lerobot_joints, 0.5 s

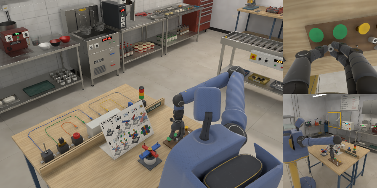R joints 111 52 -126 130 -69 -4 -105, 569 -309 57, 1 -3 -100, -2 -100 3, 6, tips 0 -16 176, 15 13 178, -15 11 178. Torso joints 730. Base. Camera -508 672 1372, 72 -44 -53, -53 -85 -1
{"j1.pos": 110.9, "j2.pos": 52.1, "j3.pos": -126.2, "j4.pos": 129.8, "j5.pos": -68.9, "j6.pos": -3.9, "j7.pos": -105.4, "grip.pos": 4, "thumb_x.pos": 0.0, "thumb_y.pos": -16.0, "thumb_z.pos": 176.3, "index_x.pos": 15.2, "index_y.pos": 13.3, "index_z.pos": 177.8, "middle_x.pos": -15.2, "middle_y.pos": 10.9, "middle_z.pos": 178.1, "t1.pos": 729.6, "forward.pos": 0.0, "left.pos": 0.0, "turn_left.pos": 0.0}

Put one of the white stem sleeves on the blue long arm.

{"j1.pos": 116.6, "j2.pos": 44.3, "j3.pos": -120.6, "j4.pos": 136.5, "j5.pos": -70.5, "j6.pos": 0.0, "j7.pos": -89.2, "grip.pos": 0, "thumb_x.pos": 0.0, "thumb_y.pos": -7.5, "thumb_z.pos": 172.8, "index_x.pos": 15.2, "index_y.pos": 6.3, "index_z.pos": 175.3, "middle_x.pos": -15.2, "middle_y.pos": 3.7, "middle_z.pos": 175.1, "t1.pos": 729.0, "forward.pos": 0.0, "left.pos": 0.0, "turn_left.pos": 0.0}
